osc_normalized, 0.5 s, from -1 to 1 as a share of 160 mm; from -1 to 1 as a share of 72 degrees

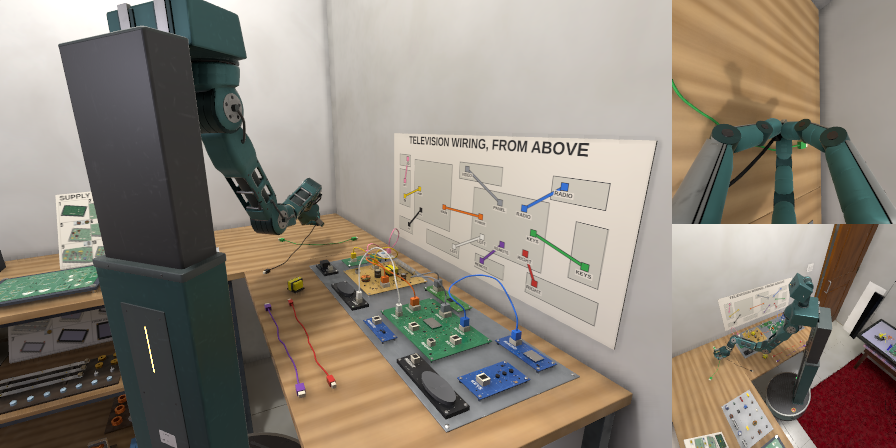R 703 66 900, 80 2 -60, 32 -86 40, 4, tips 0 -12 151, 4 3 149, -12 7 152. Base. Camera -535 -575 1294, 87 39 -28, 40 -92 -5

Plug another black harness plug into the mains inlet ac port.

[-0.001, -0.001, 0.261, 0.000, 0.000, 0.000, 0.83, 0.000, 0.000, 0.000, 0.000, 0.000, 0.000, 0.000, 0.000, 0.000, 0.000, 0.000, 0.000]
